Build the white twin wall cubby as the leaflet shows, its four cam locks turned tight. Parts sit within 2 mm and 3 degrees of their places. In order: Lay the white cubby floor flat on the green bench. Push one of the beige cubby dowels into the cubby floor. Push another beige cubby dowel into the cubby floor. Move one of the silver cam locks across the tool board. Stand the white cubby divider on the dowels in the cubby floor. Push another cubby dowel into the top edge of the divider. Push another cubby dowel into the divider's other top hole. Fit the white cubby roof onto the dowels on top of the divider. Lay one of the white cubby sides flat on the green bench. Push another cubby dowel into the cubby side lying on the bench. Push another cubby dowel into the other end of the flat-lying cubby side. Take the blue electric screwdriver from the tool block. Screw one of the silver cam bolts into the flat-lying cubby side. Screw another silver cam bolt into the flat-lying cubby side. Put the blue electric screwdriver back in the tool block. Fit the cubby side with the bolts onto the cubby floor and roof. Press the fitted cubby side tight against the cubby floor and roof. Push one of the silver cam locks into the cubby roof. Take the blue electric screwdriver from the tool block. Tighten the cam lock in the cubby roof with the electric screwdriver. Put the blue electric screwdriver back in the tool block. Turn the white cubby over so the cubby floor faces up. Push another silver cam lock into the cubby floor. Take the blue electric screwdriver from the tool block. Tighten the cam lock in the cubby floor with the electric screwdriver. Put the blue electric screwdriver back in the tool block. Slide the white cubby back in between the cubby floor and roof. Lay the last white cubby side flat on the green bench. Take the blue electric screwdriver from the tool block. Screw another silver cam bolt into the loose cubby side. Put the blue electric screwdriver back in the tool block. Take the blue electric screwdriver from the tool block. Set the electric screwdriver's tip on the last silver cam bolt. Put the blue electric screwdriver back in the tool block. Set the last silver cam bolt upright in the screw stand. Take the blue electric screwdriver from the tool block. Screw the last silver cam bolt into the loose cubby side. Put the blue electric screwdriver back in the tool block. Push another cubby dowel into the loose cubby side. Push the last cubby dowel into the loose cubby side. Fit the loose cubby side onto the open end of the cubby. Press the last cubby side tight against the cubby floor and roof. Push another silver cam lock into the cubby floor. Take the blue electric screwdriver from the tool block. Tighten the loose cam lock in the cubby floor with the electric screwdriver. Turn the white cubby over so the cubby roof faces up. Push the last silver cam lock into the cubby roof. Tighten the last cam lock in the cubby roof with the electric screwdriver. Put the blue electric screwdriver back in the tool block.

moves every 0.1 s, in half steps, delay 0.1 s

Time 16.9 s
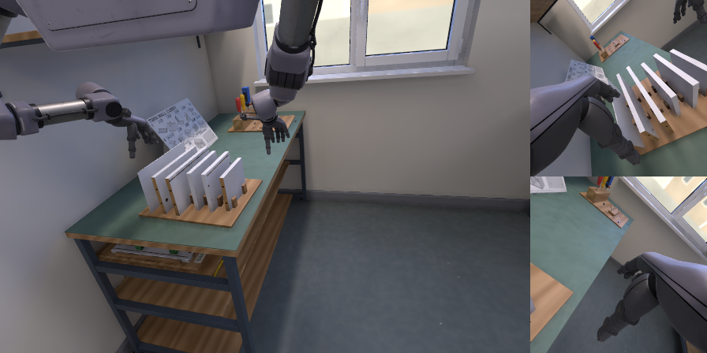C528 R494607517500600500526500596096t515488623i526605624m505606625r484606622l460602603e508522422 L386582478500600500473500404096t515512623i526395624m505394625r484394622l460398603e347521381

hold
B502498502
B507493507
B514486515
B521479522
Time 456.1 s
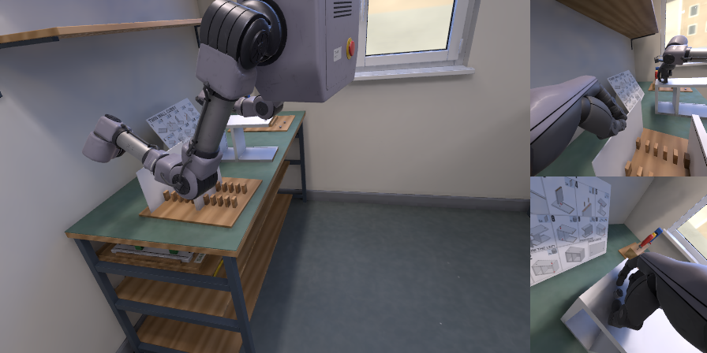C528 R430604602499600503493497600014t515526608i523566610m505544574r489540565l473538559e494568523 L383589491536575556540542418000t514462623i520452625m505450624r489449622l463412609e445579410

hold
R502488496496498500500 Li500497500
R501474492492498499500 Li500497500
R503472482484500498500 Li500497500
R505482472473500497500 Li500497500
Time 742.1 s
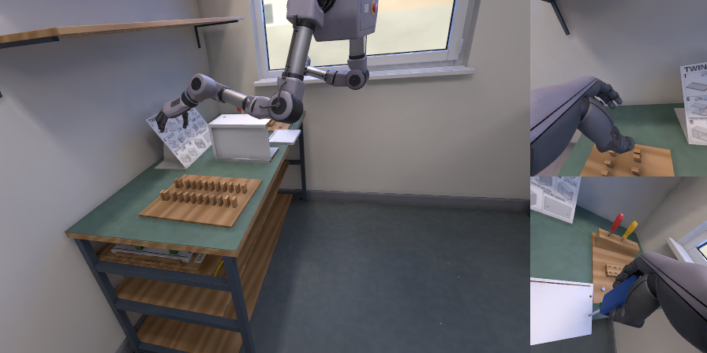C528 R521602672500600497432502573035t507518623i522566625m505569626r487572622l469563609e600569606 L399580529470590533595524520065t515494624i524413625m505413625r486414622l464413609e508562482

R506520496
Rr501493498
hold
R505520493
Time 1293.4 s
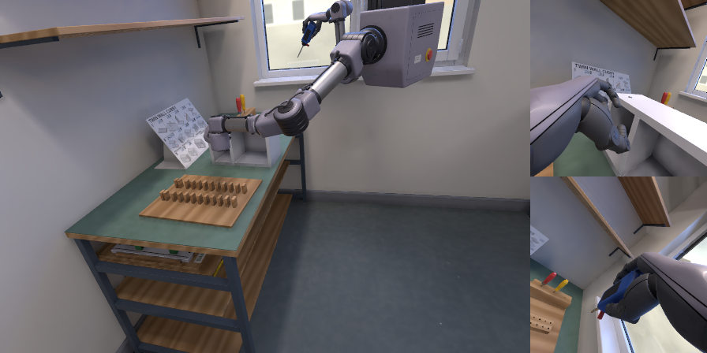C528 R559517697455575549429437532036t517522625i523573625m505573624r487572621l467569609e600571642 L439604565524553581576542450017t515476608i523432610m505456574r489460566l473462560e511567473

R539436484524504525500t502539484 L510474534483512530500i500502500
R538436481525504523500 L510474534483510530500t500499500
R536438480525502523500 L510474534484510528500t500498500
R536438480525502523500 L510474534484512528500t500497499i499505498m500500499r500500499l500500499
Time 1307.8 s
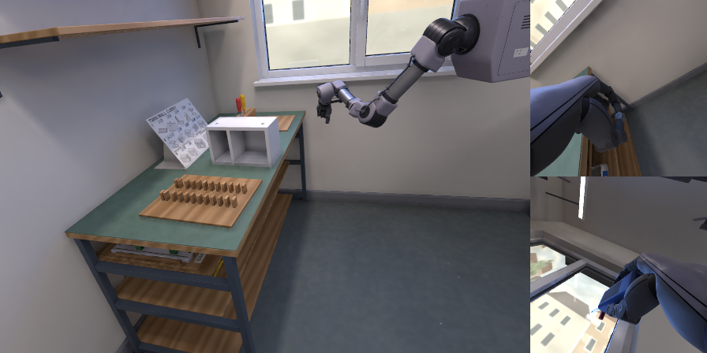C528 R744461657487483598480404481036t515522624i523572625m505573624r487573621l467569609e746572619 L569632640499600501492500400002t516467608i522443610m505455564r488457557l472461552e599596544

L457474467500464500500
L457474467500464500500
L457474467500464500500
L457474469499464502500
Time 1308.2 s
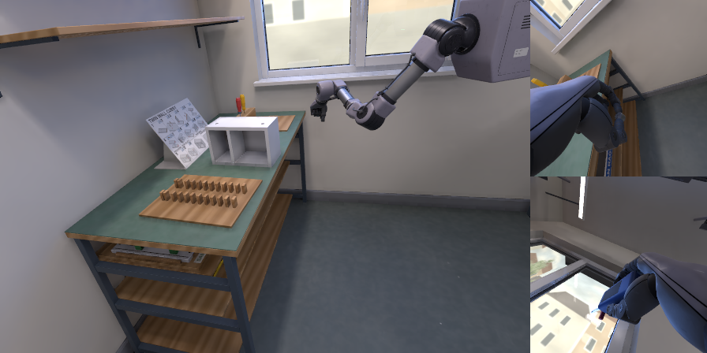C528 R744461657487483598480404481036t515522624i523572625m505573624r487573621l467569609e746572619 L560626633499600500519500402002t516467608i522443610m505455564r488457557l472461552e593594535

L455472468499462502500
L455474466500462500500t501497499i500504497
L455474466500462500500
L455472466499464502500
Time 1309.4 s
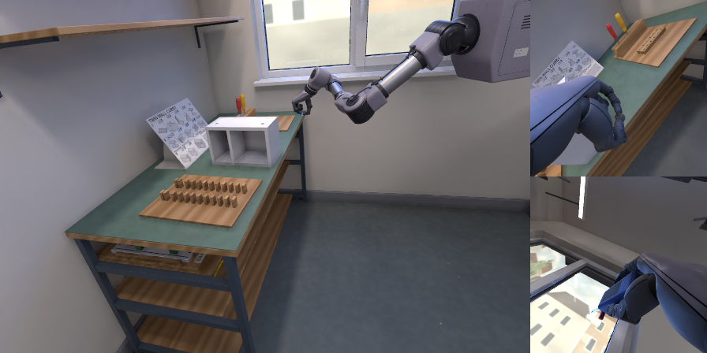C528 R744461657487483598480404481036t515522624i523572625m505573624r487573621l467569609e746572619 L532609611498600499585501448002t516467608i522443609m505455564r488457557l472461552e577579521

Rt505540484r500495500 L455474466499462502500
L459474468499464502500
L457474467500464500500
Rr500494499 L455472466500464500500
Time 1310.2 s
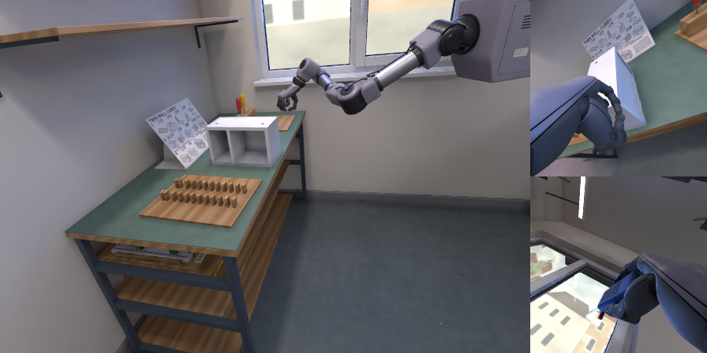C528 R744461657487483598480404481036t516522624i523572625m505573624r487573622l467569609e746572619 L513597596498600498600502501002t516467608i522443609m505455564r488457557l472461552e572571524

L457474469500464500500
L458474470500464500500
L457474467499464502500
L457474467499462502500
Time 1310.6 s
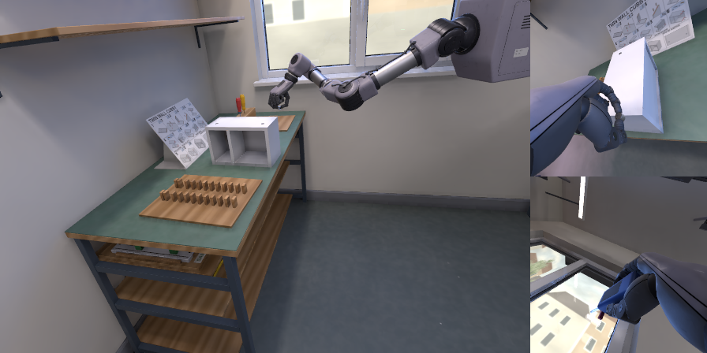C528 R744461657487483598480404481036t516522624i523572625m505573624r487573622l467569609e746572618 L503591589498600498596502528002t516467608i522443609m505455564r488457557l472461552e571569531

L455474466499462502500
L455474466499464502500
L455476466499464502500
L457478467499464502500
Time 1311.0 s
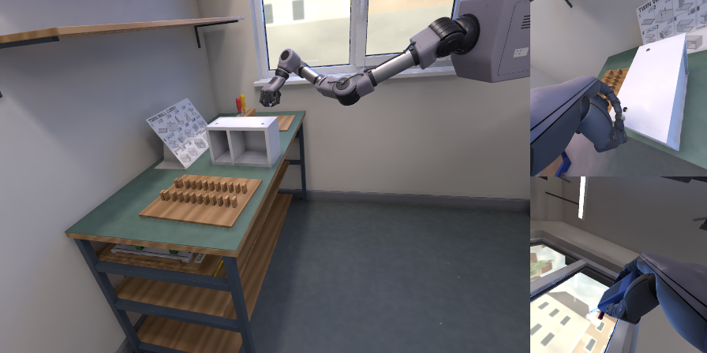C528 R744461657487483598480404481036t516522624i523572625m505573624r487573622l467569609e746572619 L494586582499600498585502553002t516467608i522443609m505455564r488457557l472461552e571566541

L460484471499466502500
L465496475499470502500
L473522480499476502500
L482548486499486502500
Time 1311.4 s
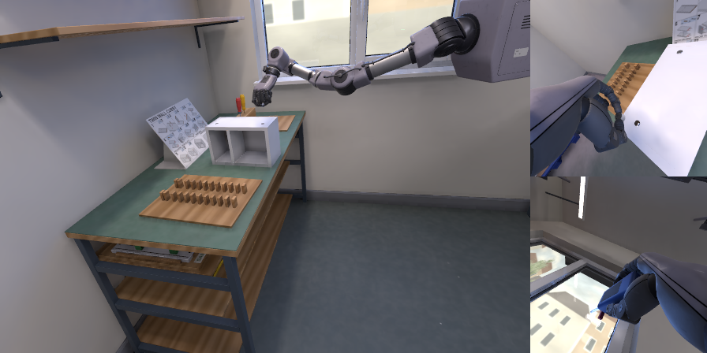C528 R744461657487483598480404481036t516522624i523572625m505573624r487573622l467569609e746572618 L486586576499600498571503571002t516467608i522443609m505455564r488457557l472461552e572559552

L492558492499492502500t501496499i500503499
L497552497
L499538502500500500500
L499520502
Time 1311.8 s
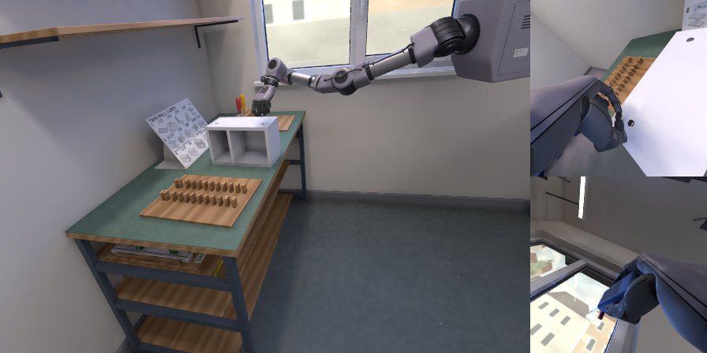C528 R744461657487483598480404481036t516522624i523572625m505573624r487573622l467569609e746572619 L485596575499600497568503573002t516467608i522443609m505455564r488457557l472461552e573561553

L500508500
hold
hold
hold
hold
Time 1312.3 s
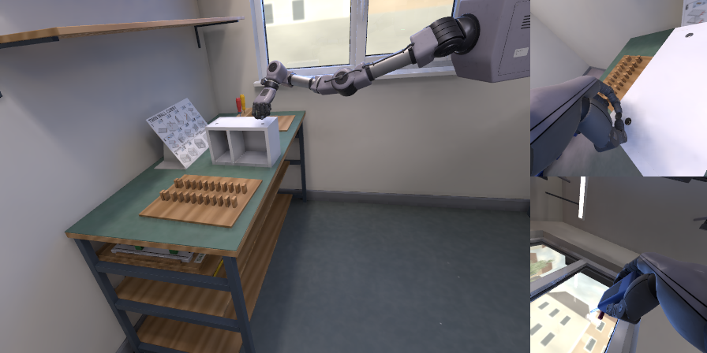C528 R744461657487483598480404481036t516522624i523572625m505573624r487573622l467569609e746572619 L485597575499600497568503573002t516467608i522443609m505455564r488457557l472461552e573562553

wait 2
L499508502499502502500
L498516504497504501500
L500522504497504501500
L500520504499504502500
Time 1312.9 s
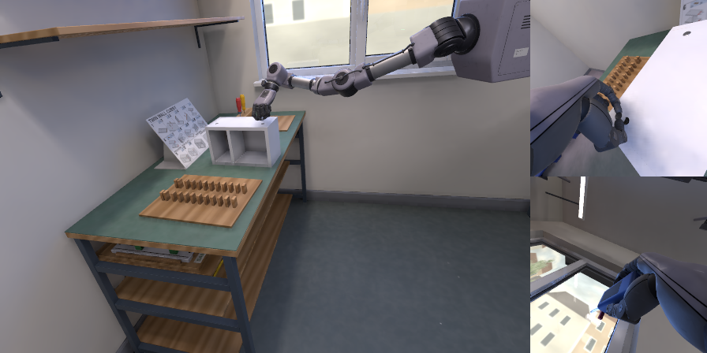C528 R744461657487483598480404481036t516522624i523572625m505573624r487573622l467569609e746572618 L485600575498600496570504572002t516467608i522443609m505455564r488457557l472461552e574563553

Rt503540484i499478494m500491498r500494499 L501514503
L500506500
L500502500
L500502500
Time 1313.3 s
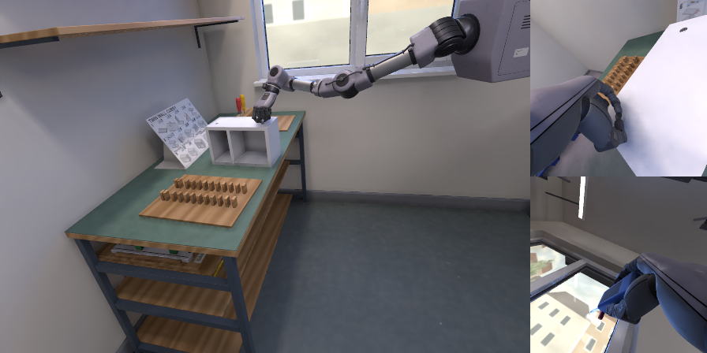C528 R744461657487483598480404481036t515522624i523572625m505573625r487573622l467569609e746572619 L485602575497600496570505571002t516467608i522443609m505455564r488457557l472461552e574564552

L499504497
L499504497
hold
L500500500
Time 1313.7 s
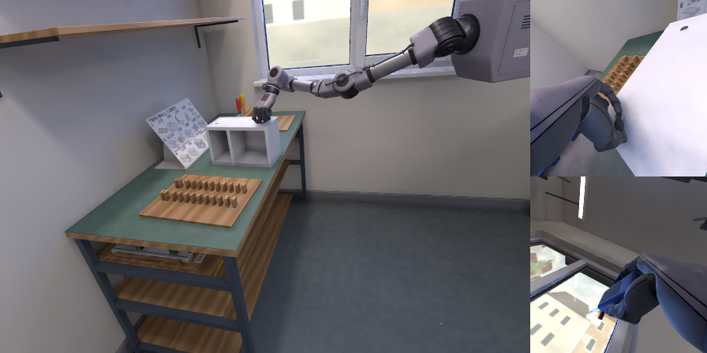C528 R744461657487483598480404481036t515522624i523572625m505573625r487573622l467569609e746572619 L485603575497600496570505571002t516467608i522443609m505455564r488457557l472461552e574564552

hold
L500502500
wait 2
L500500500
hold
L501500498
L502500501
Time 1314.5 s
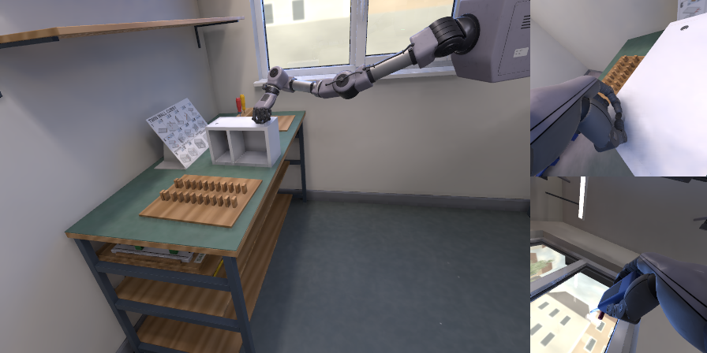C528 R744461657487483598480404481036t515522624i523572625m505573625r487573622l467569609e746572619 L485603575497600496570505571002t516467608i522443609m505455564r488457557l472461552e574565552

hold
hold
hold
L499502502
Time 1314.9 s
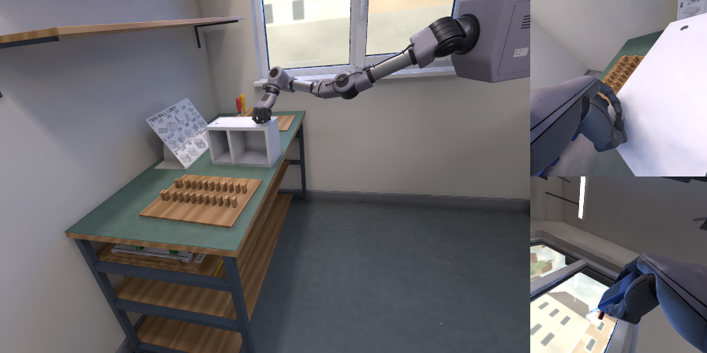C528 R744461657487483598480404481036t515522624i523572625m505573625r487573622l467569609e746572619 L485603575497600496570505571002t516467608i522443609m505455564r488457557l472461552e574565552

hold
L500502500
hold
hold
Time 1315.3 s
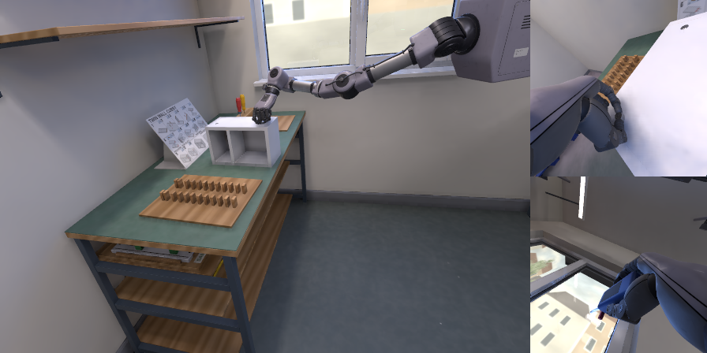C528 R744461657487483598480404481036t515522624i523572625m505573625r487573622l467569609e746572618 L485603575497600496570505571002t515467608i522443609m505455564r488457557l472461552e574565552

Rr500493498
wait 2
Lt502491496i500509496m500500501r500501501
Lt501490495i499509495
Lt501497499i500503499r500500501
Lt500501500i500499500m500500499r500499499
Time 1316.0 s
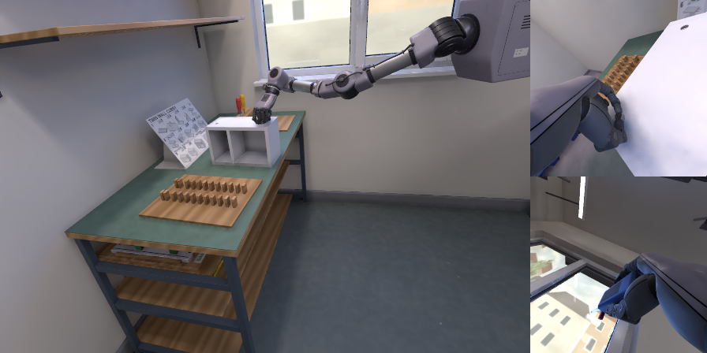C528 R744461657487483598480404481036t515522624i523572625m505573625r487573622l467569609e746572618 L485603575497600496570505571004t515468608i522442610m505455564r488457557l472461552e574565552

Lm500500499
Lt500501500i500498500
Lt500501500
Lt500504500i500496500
Lt501507500i501493500m500501503r500501503l500501502
Lt501505500m500501506r500502506l500501504
Lt500502500m500500506r500503507l500501505
Lm500500506r500501505l500501505
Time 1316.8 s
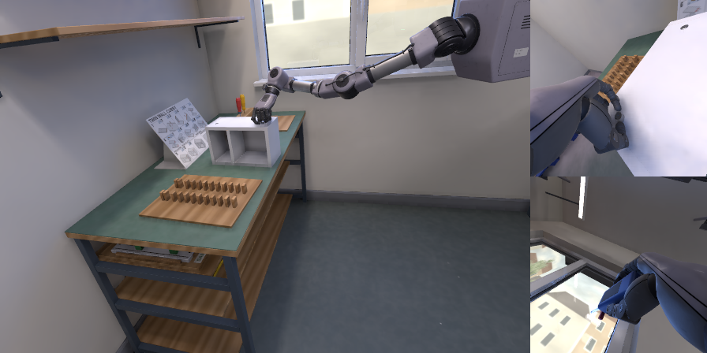C528 R744461657487483598480404481036t515522624i523572625m505573625r487573622l467569609e746572619 L485603575497600496570505571013t516474608i523435610m505456568r488459561l473462555e574565552

Lm500500504r500501504
hold
Lm500500502
hold
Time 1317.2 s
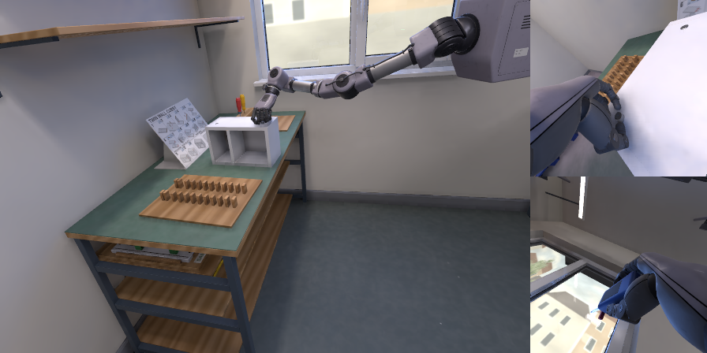C528 R744461657487483598480404481036t515522624i523572625m505573625r487573622l467569609e746572619 L485603575497600496570505571013t515473608i523434610m505456574r489460566l473463559e574565552

L500498500
L502486501501500498500
L505474504503500497500
L510476508511500489500
L517486511518500483500
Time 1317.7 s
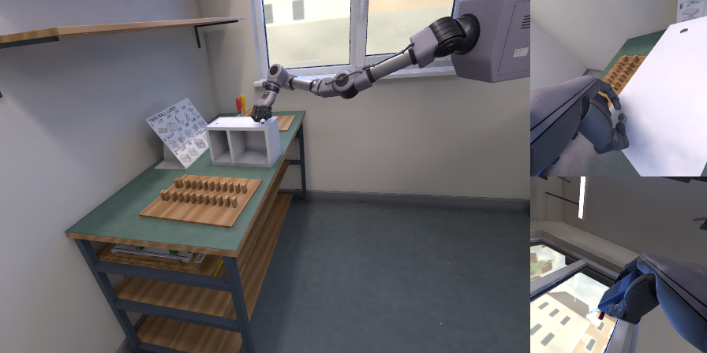C528 R744461657487483598480404481036t515522624i523572625m505573625r487573622l467569609e746572619 L486600576501600500570500571013t515473608i523434610m505456574r489460566l473463559e573563551

L517496511518500483500
L514502508514500486500
L508508506
L504512502
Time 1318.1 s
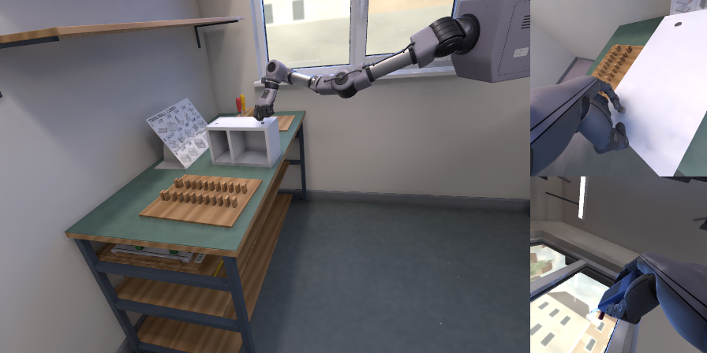C528 R744461657487483598480404481036t515522624i523572625m505573625r487573622l467569609e746572619 L489600578510599510570486570013t515473608i523434610m505456574r489460566l473463559e572562548

L502514501
L500514500
L500516500
L500514500
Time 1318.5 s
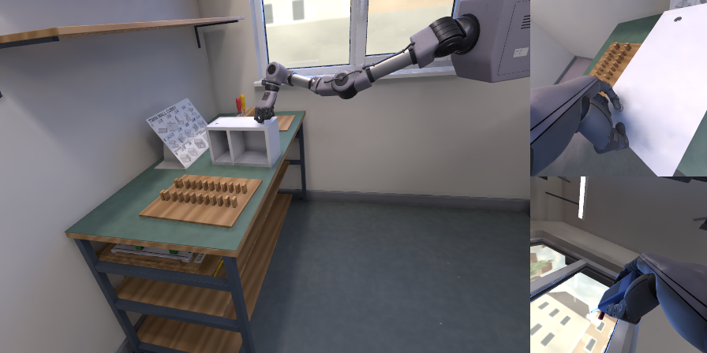C528 R744461657487483598480404481036t515522624i523572625m505573625r487573622l467569609e746572619 L489603578510599510570486570013t515473608i523435609m505456574r489460566l473463559e572563548

L500510500i500499501
L502506501i500498501
hold
Li500497502
L502502501i500497502
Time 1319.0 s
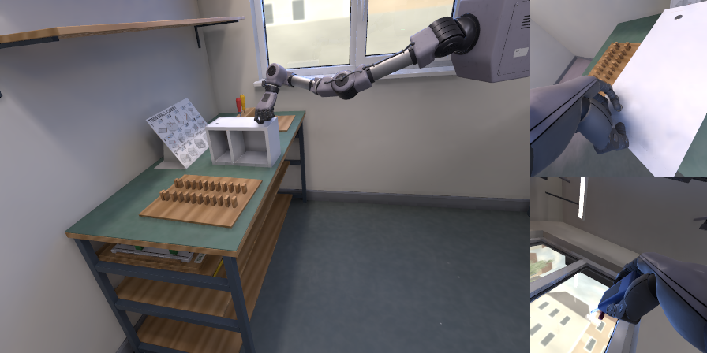C528 R744461657487483598480404481036t515522624i523572625m505573625r487573622l467569609e746572618 L489603578509599510570487570012t515473608i523435608m505456574r489460566l473463559e572564548

L502486501
L502470501i500497502
L499460502i500499500
L499462502i500501499
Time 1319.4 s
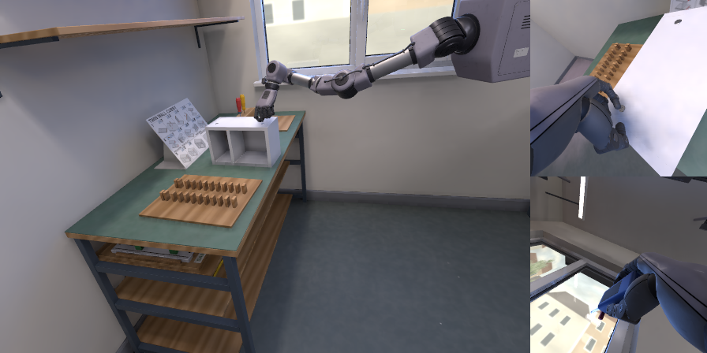C528 R744461657487483598480404481036t515522624i523572625m505573625r487573622l467569609e746572619 L489598578509599510570486570014t515473608i523432610m505456574r489460566l473463559e572562548

L500474500
L501486498
L500494500
hold
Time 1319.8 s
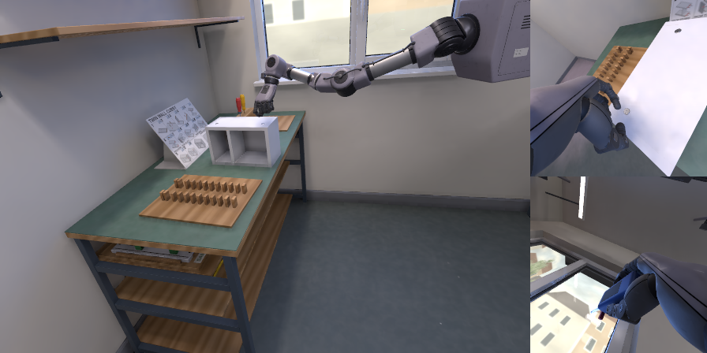C528 R744461657487483598480404481036t515522624i523572625m505573625r487573622l467569609e746572619 L489594578510599510570486570013t515474608i523433609m505456574r489460566l473463559e571561548

hold
hold
Rt505539484i499478494r500494499
hold
hold
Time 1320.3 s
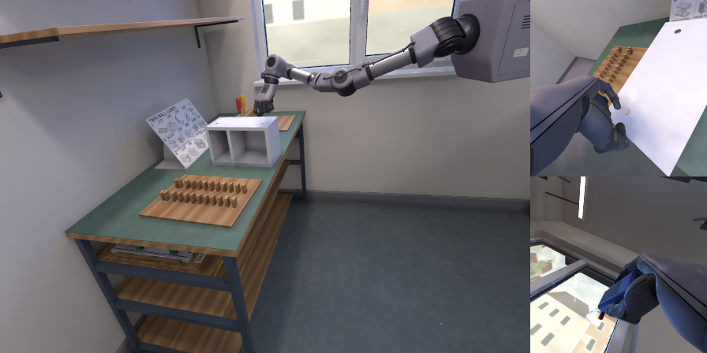C528 R744461657487483598480404481036t516522624i523573625m505573625r487573622l467569609e746572619 L489594578510599510570486570013t515474608i523434609m505456574r489460566l473463559e571561548

B500501502
B501502507
B502504515
B502506524
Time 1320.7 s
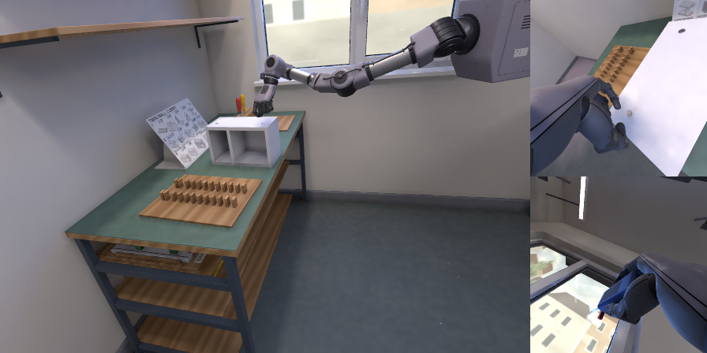C528 R741461658485483597481404480036t516522624i523573626m505573625r487573622l467569609e743572620 L488594574509599510568486572013t515474608i523434609m505456574r489460566l473463559e570561546

B503509532
B504511539
B505513547
Rt503539485m500490497r500494499 B505514554
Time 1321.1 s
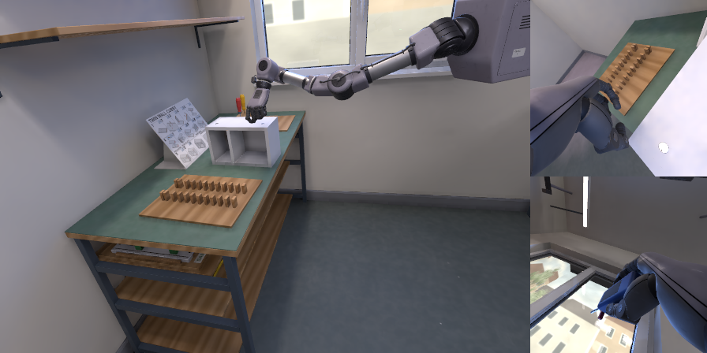C528 R720461662474483595483404478036t516522624i523573626m505573625r487573622l467569609e727572624 L479594549508599511560486579013t515474608i523434609m505456574r489460566l473463559e563561531

B505516559
B505517564
B506519571
B506520574
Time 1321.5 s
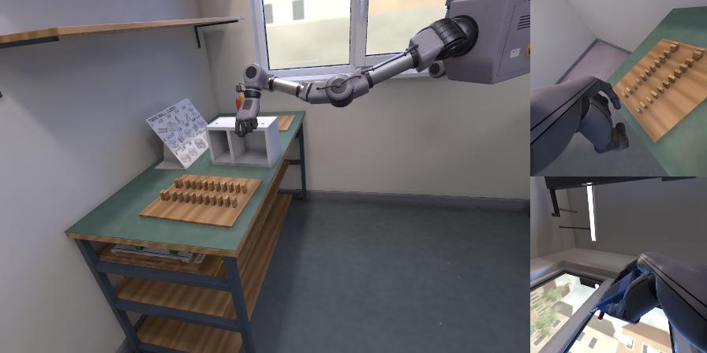C528 R686461663456483588488404475036t516522624i523573626m505573625r487573622l467569609e700572627 L470594507506599512544486589013t515474608i523434609m505456574r489460566l473463559e557561504

B506521578
B506522579
B507522582
B507523583
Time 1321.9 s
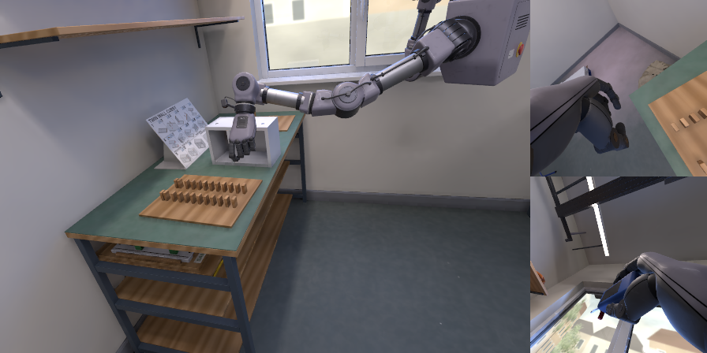C528 R644461655437483575494404473036t516522624i523573626m505573625r487573622l467569609e666572624 L471594452503599514521486597013t515474608i523434609m505456574r489460566l473463559e556561471

B507523585
B507523583
B507522581
B507521579
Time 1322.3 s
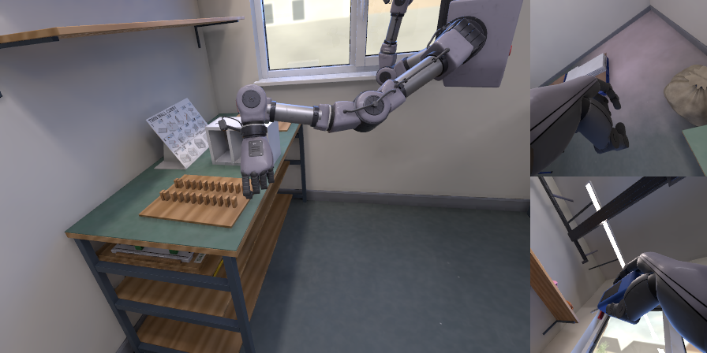C528 R603461637420483557501404472036t516522624i523573626m505573625r487573622l467569609e632572612 L486594397499599514497486599013t515474608i523434609m505456574r489460566l473463559e564561436

Rt502539485i499478494r500494499 B506521577
B506520573
B506519570
B505517564
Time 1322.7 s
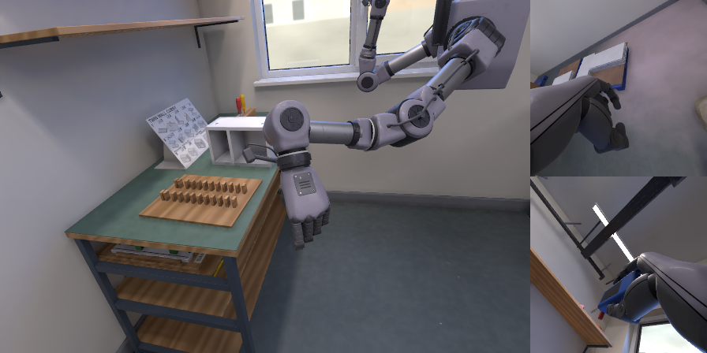C528 R571461612409483538507404473036t515522624i523573626m505573625r487573622l467569609e605572594 L510594352496599513475486596013t515474608i523434609m505456574r489460566l473463559e578561408

B505515557
B505513550
B504512544
B503510537
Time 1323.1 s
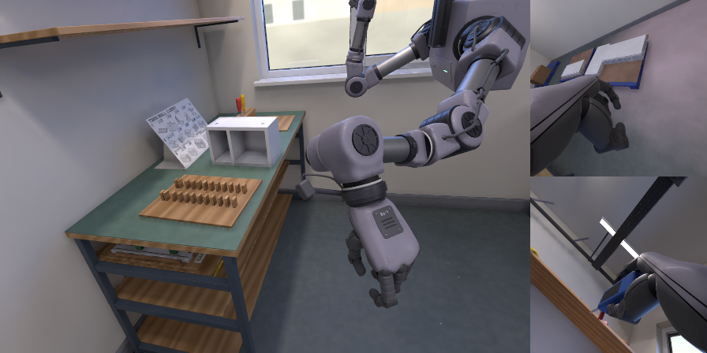C528 R553461591404483523511404475036t515522624i523573626m505573625r487573622l467569609e589572579 L533594325494599513460486591013t515474608i523434609m505456574r489460566l473463559e591561390

B503508530
B502506522
B501504513
hold
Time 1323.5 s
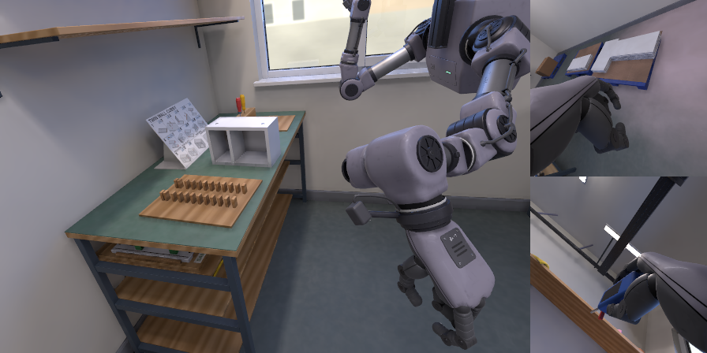C528 R546461581403483517513404476036t515522624i523573626m505573625r487573622l467569609e583572571 L545594314493599512454486588013t515474608i523434609m505456574r489460566l473463559e598561383

hold
hold
hold
hold
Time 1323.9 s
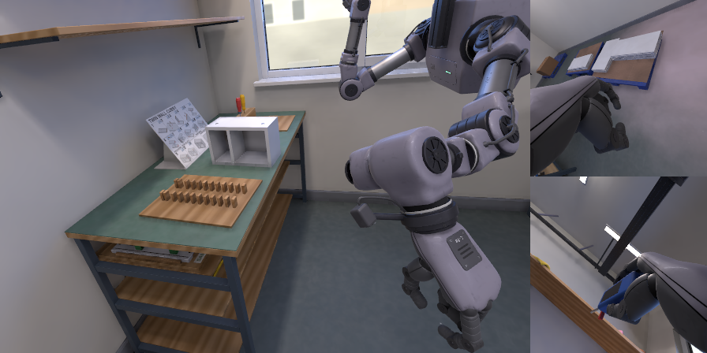C528 R546461581403483516513404475036t515522624i523573626m505573625r487573622l467569609e583572571 L545594314494599512454486588013t515474608i523434609m505456574r489460566l473463559e598561383

hold
Ri499478494r500493498
hold
hold
R482524497495502487500
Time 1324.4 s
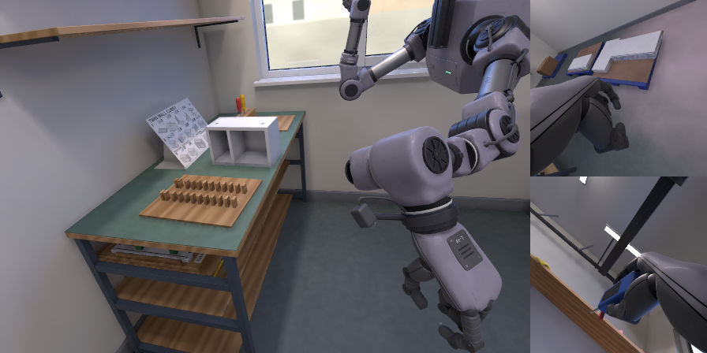C528 R546461581403483516513404475036t515522624i523572626m505573625r487573622l467569609e583572571 L545594314494599512454486588013t515474608i523434609m505456574r489460566l473463559e598561383

R465548496490504472500
R457558493488504467500
R457556495490504468500
R457556495489504465500
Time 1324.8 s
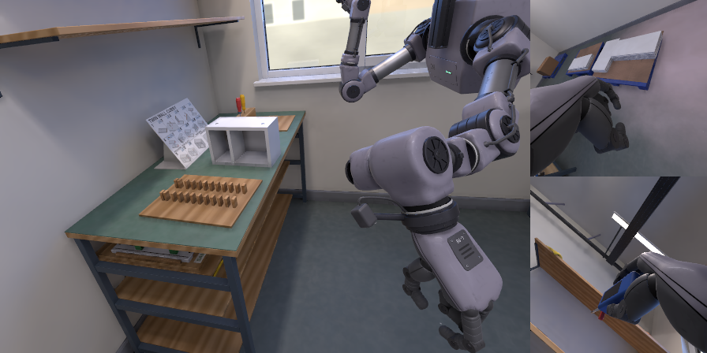C528 R539472580402503519493402482036t515522624i523572626m505573625r487573621l467569609e582572560 L545594314494599512454486588013t515474608i523434609m505456574r489460566l473463559e598561383

R457556495489506465500
R457556495488506467500
R455556494490504468500
R454556496488504467500
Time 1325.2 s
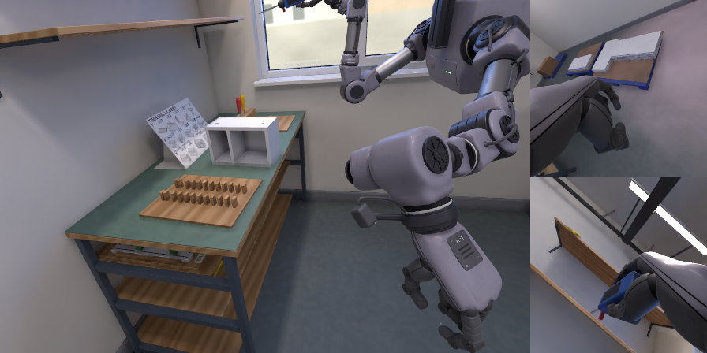C528 R529486579407529521468405491036t515522624i523572626m505573625r487573621l467569609e582571551 L545594314494599512454486588013t515474608i523434609m505456574r489460566l473463559e598561383

R456556497488506467500
R455558494489506465500
R455558494490504466500
R454558496488504467500
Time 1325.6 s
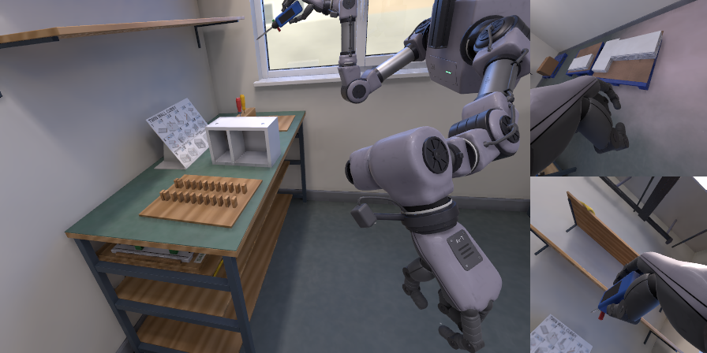C528 R520500578418554521445416500036t515522624i523572626m505573625r487573621l467569609e581569547 L545594314494599512454486588013t515474608i523434609m505456574r489460566l473463559e598561383

R454556496488504467500
R454556496488506467500t504539485i499478494r500494499
R454556496490506468500
R452560495488504467500
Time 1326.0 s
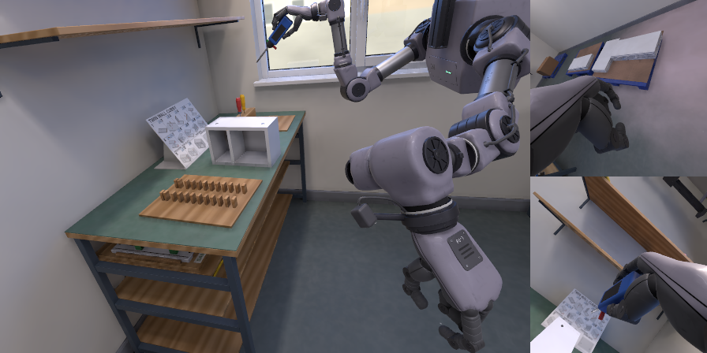C528 R510513577435574518427433510036t515522624i523572626m505573625r487573622l467569609e580567547 L545594314494599512454486588013t515474608i523434609m505456574r489460566l473463559e598561383

R453558498488504467500
R451558497488504467500
R453558498490504468500
R453558498490504468500
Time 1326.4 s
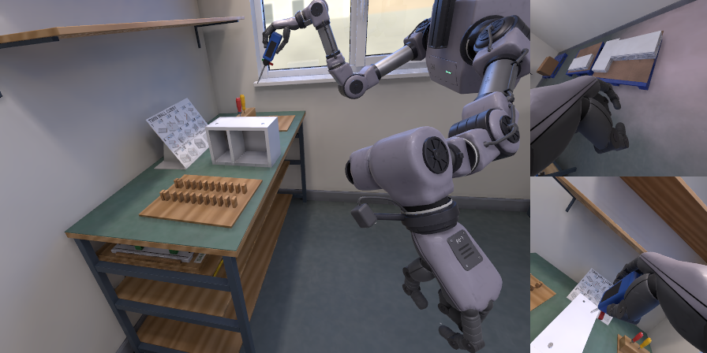C528 R501527576456589512413455517036t515522624i523573626m505573625r487573622l467569609e578564550 L545594314494599512454486588013t515474608i523434609m505456574r489460566l473463559e598561383

R451558497490506468500
R450560496488506467500
R451560497488504467500
R453558498489504469500
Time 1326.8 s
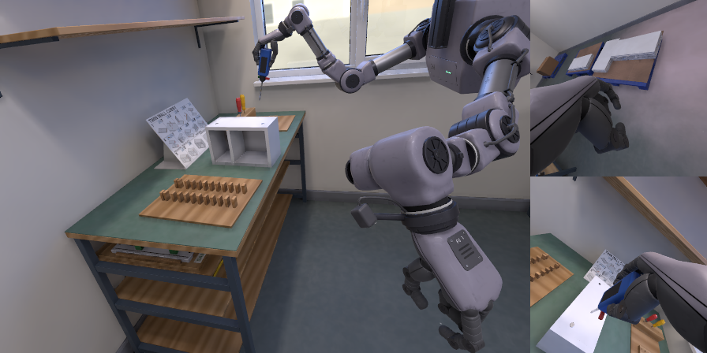C528 R491541575481598505405480523036t515522624i523573626m505573625r487573622l467569609e575557553 L545594314494599512454486588013t515474608i523434609m505456574r489460566l473463559e598561383

R458556498490504472500
R472550499494502482500
R486540498497502492500
R494528498
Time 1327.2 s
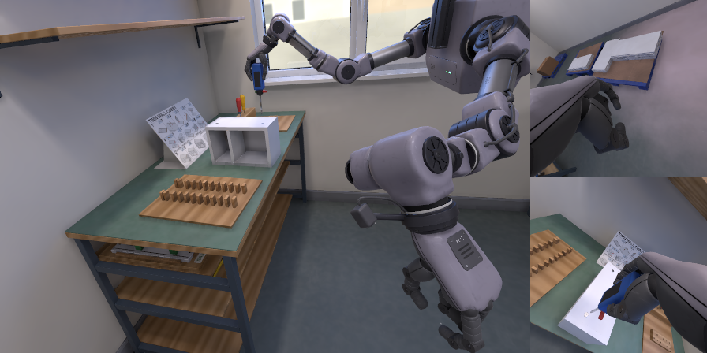C528 R485553574498600499403499526036t515522624i523573626m505573625r487573622l467569609e573552555 L545594314494599512454486588013t515474608i523434609m505456574r489460566l473463559e598561383

R496516498500500500500
hold
R499498502
hold
